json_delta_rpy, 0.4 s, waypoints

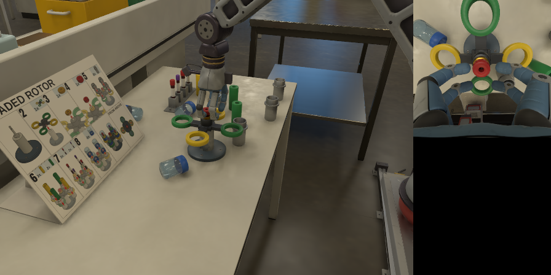R 859 -171 131, 1 0 -100, -1 -100 0, 40, tips 18 -26 131, 18 30 131, -18 24 131, -18 -25 131. Base. Camera 598 687 601, 26 -81 -52, -95 -31 0

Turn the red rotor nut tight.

{"arm": {"position": {"x": 6.8, "y": -13.3, "z": 0.0}, "rotation": {"roll": -0.4, "pitch": 0.6, "yaw": 50.7}, "grip": 0.27, "thumb": {"thumb_x": 0.0, "thumb_y": 0.2, "thumb_z": -0.1}, "index": {"index_x": 0.0, "index_y": -3.7, "index_z": -0.4}, "middle": {"middle_x": 0.0, "middle_y": 0.3, "middle_z": 0.0}, "ring": {"ring_x": 0.0, "ring_y": -0.5, "ring_z": -0.1}}, "base": {"forward": 0.0, "left": 0.1, "turn_left": 0.0}}
